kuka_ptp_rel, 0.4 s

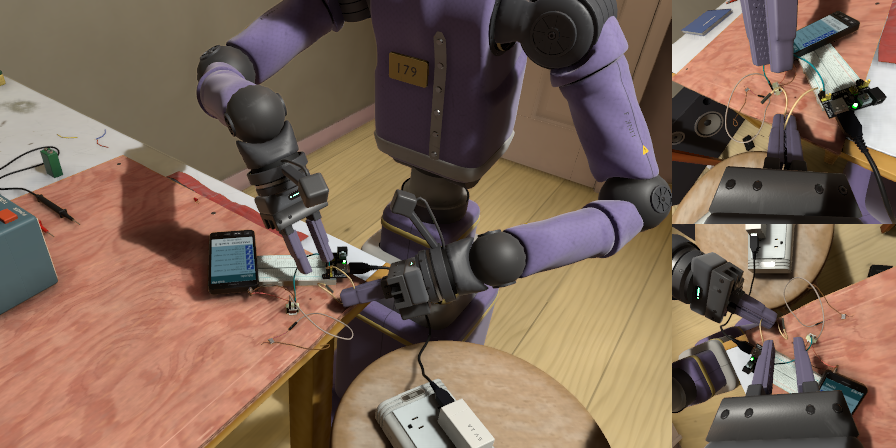R joints 66 23 -66 95 -105 77 -11, 379 34 75, -1 47 -88, 96 -26 -14, 20. L joints 1 38 -20 112 -102 33 -75, 357 77 23, 55 -74 -38, -83 -41 -38, 1. Torso joints 279. Camera 769 357 477, -66 -49 -57, -62 79 3

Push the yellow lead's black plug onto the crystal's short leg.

R: PTP_REL {A1 -1.95, A2 -0.01, A3 -0.19, A4 -0.45, A5 -1.11, A6 -2.84, A7 -1.34}
R: GRIP(13.5)
L: GRIP(2.2)
